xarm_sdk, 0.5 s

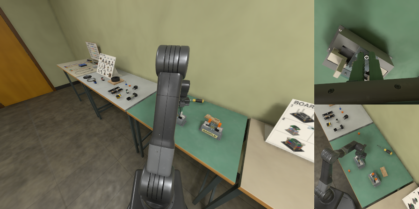R 541 -171 72, 0 0 -100, 0 -100 0, 7. Base. Camera -82 0 618, 79 1 -61, 1 -100 0
arm.set_servo_cartesian([541.4, -170.6, 71.9, -179.9, 0.1, -0.1])
arm.set_gripper_position(58)
base.move(0.0, 0.0, 0.0)

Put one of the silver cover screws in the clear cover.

arm.set_servo_cartesian([541.6, -170.1, 70.0, -179.8, 0.1, 0.0])
arm.set_gripper_position(135)
base.move(-0.1, -0.1, 0.0)
